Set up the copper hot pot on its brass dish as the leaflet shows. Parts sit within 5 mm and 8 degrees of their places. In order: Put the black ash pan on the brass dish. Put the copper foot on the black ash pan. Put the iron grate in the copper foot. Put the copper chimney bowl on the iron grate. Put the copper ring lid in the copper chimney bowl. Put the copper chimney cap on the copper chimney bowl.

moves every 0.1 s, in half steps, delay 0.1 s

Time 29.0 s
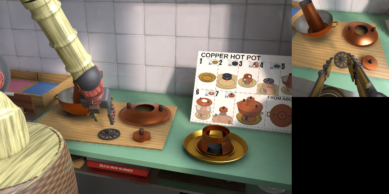C523 R457635523504578563600500493046e418494436

R502506501e512502517
R507520508e526508532
R512536514e536518545
R512548521e541526551
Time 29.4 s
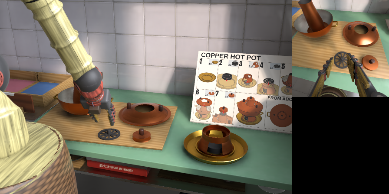C523 R458639524504578563600500493046e422495441

R507546520e538528549
R504536515e529522542
R502524511501500498461e522516531
R500514507e514512521
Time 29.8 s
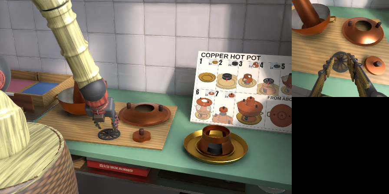C523 R460646528504578563600500493046e428499450

R499510504e511510516
Re504506508
hold
hold
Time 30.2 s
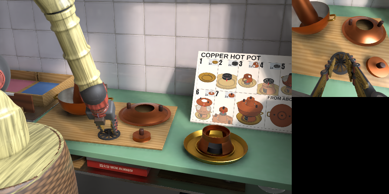C523 R460649529504577563600500493028e429501452

hold
hold
hold
hold
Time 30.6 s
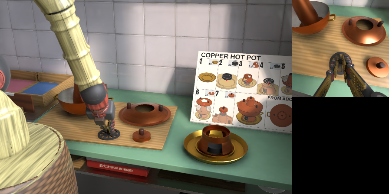C523 R460648529504578563600500493013e429501452

hold
R502498497
hold
hold
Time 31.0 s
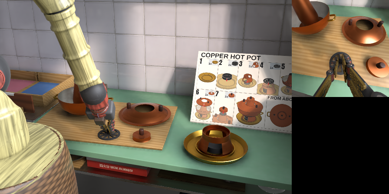C523 R460648529504577563600500493013e430501452

hold
R501480498
R505460496
R524434495500502500500
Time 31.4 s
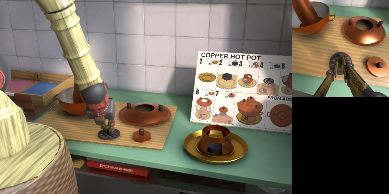C523 R460645529505578563600500493013e429498451

R544426488500506500500
R572430481500512500500
R591444476500516500500
R603458473502520501500
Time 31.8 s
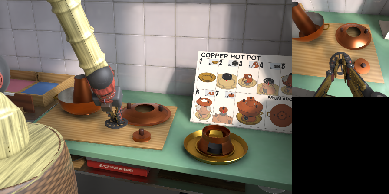C523 R475632525510578562599500485013e431488447

R607466471500522500500
R607474471500524500500
R609478472500526497500
R608484469500526497500
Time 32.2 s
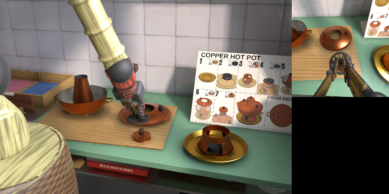C523 R494628520518578560596501471013e439485447

R610484468500526497500
R608486469500524500500
R610488470500524500500
R610492470501526498500
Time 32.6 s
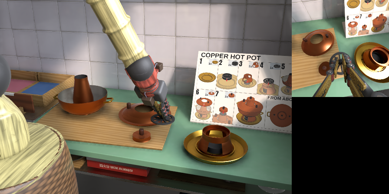C523 R516626514527578557590501456013e448485446

R608492469500526497500
R607492468500524497500
R608492469500524497500
R604498471501520498500
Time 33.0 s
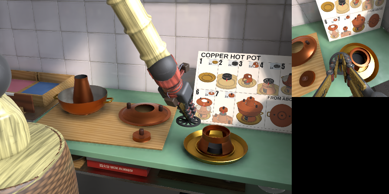C523 R538625508536578551581501442013e457488447

R595502474500516497500
R574506478500510497500
R553508483
R530510490
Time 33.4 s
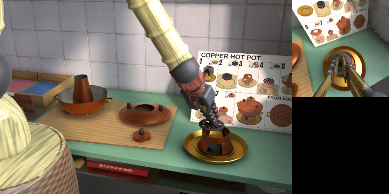C523 R554628504540578548577500436013e467492447

R515508494
R505504496
R500500497500502500500
hold
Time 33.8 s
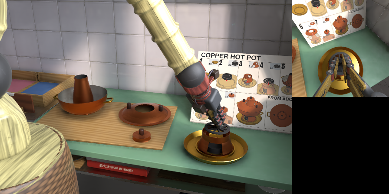C523 R557629503541578548576500435013e469494447

hold
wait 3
R496494499
hold
R496494499
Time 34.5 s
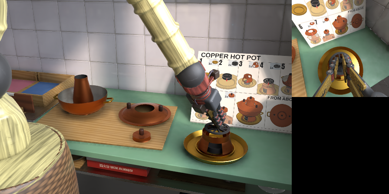C523 R557629503541578548576500435013e469494447

hold
hold
R496504499
R493512500501498498500
R493518500
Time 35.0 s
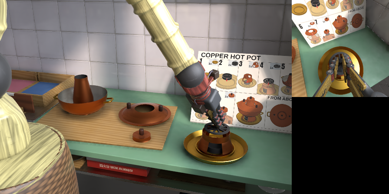C523 R556631504541577548577500436013e469495447

R496514499
R498512499
R498510499
R497506498
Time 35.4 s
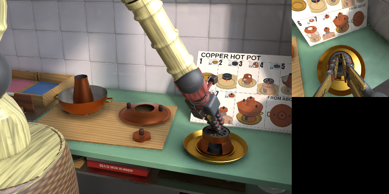C523 R556634504541577549577500436013e469498447

R497504498
hold
hold
R498498499500500500517
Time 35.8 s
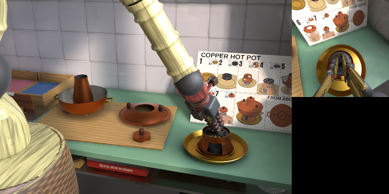C523 R556635504541577549577500436013e470499447

hold
hold
R498498499
hold
hold
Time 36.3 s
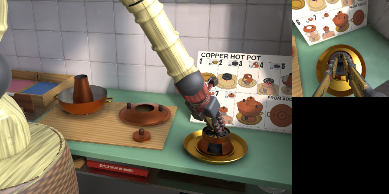C523 R556635504541577549577500436028e470499447

hold
hold
hold
R498496499
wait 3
R495476496
R491454496500500500540
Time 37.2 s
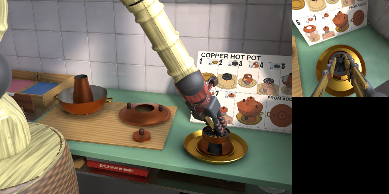C523 R556635504541577549577500436030e470498447

R477430500500500500540
R459424511500500500540
R436426532500500500540
R415438546500498500540
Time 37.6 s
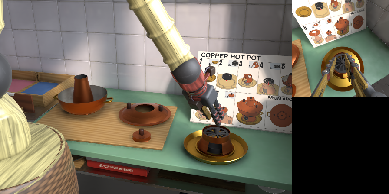C523 R551622505541577549577500436037e460487446

R403452559500498500540
R400462562502498501540
R399468564502496501540e439476514
R397472563502496501540e443478512
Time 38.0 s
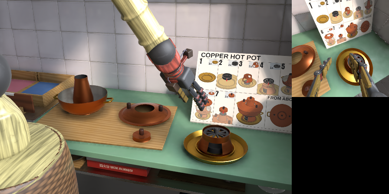C523 R532614516541577549577500436071e445480448

R398476566501496498533
R398480566500496500500
R397478567503496500500
R398482566502496501500
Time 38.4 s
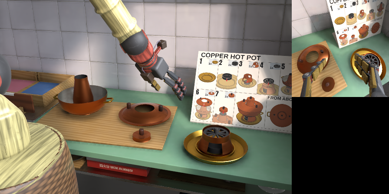C523 R512609530541576550578499438106e431480447

R398486566502496501500
R399484567502494501500
R399486567
R399486567503496500500
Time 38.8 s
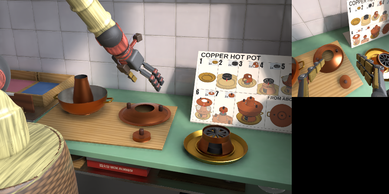C523 R492607543540576552580500439108e420485444

R398488566503496500500
R398488566e476516512
R401488565502494501500
R403492569
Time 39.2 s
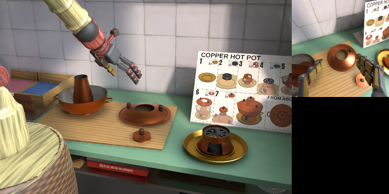C523 R471604557540575553580499441108e414489444

R402492567503496500500
R401492565503496500500
R399490564
R402492567502496501500
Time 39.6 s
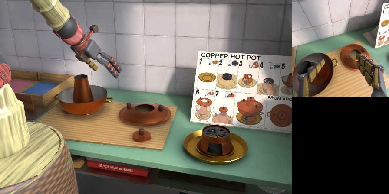C523 R451603570539575554582499442108e410493450

R406498565502496501500
R410502560
R427504547
R443504535
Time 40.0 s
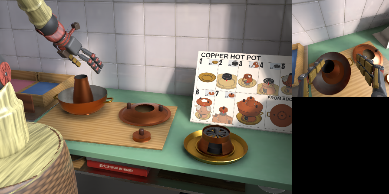C523 R432604584538575555582499443108e405496459

R467508520502498501500
R482510511
hold
R498500499
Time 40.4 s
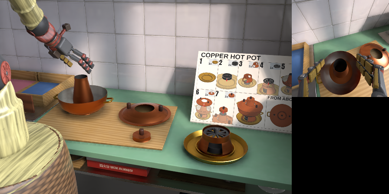C523 R426606588538574555583500444108e404498463

hold
hold
hold
R502496497
R505496496
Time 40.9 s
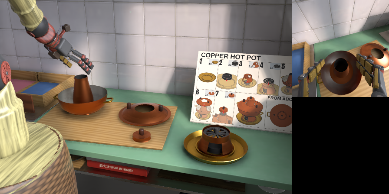C523 R425606588537574555583500444108e404498462

hold
hold
R502496497
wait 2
R501514496e499508514
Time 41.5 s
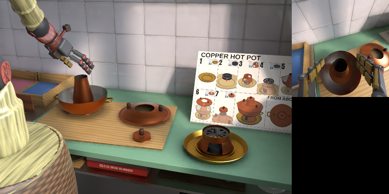C523 R426606588537574555583500444108e404498462

R501536496e501512526
R500564497
R498580499
R499598494
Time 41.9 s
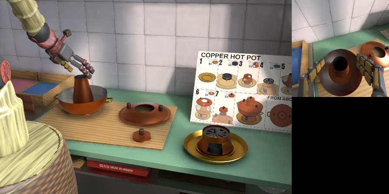C523 R426618588537575555583500444108e404503467

R500600493
R500590493
R501574496
R501556496
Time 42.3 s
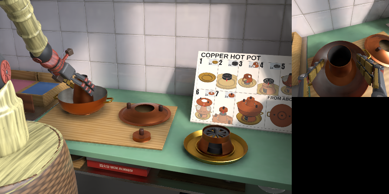C523 R426635588537575555583500444108e404513473

R501538496503500500472
R501524496
R501516496
R501506498
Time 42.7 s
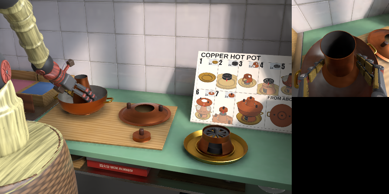C523 R426643588538574556583500444108e403517476

hold
hold
hold
hold
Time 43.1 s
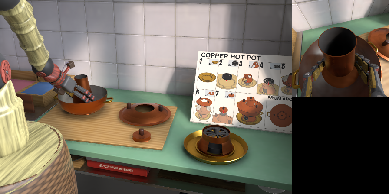C523 R426643588537574556583500444092e403518476

hold
hold
R502480497
R504460495
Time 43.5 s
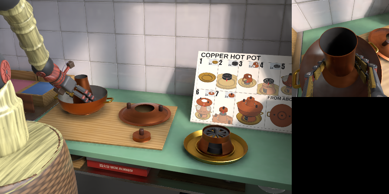C523 R426643588537574556583500444092e403517476

R513428492
R525402486
R548394469
R570404457
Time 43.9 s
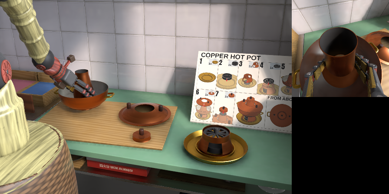C523 R430630584537575555583500444091e406506470

R586420449
R593436447
R595448444
R597454441
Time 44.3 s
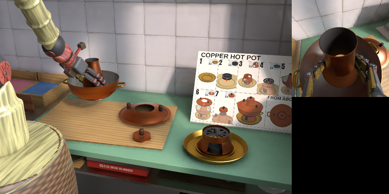C523 R448619573536575556583501445091e411496459

R600460437
R600464437
R601468436
R601472436
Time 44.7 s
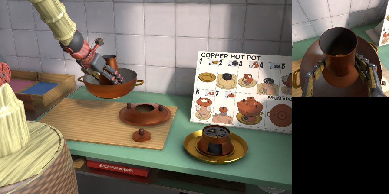C523 R465615563536574556583501445091e416492450

R601476436
R599480435
R598482436
R598484433
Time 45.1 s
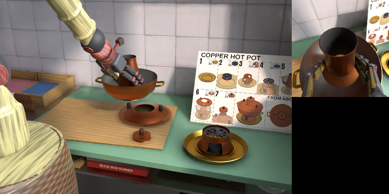C523 R485612550536574556583501445091e420491445

R598486433
R598486433
R597486435
R597488435
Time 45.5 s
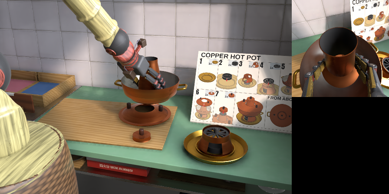C523 R505611537536574556583501445091e426490443

R595492434
R595492434
R597494435
R597496435501504498500
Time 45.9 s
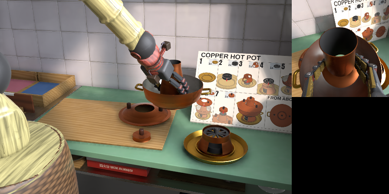C523 R528611523537574556583501445091e436491442

R594500435
R592504434
R587510438
R578516443
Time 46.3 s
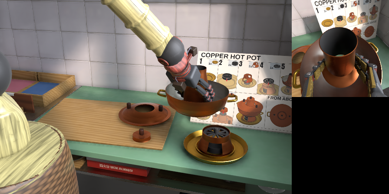C523 R545614512537574556583501444091e449495441

R560520457
R538522469
R518520483
R503512492
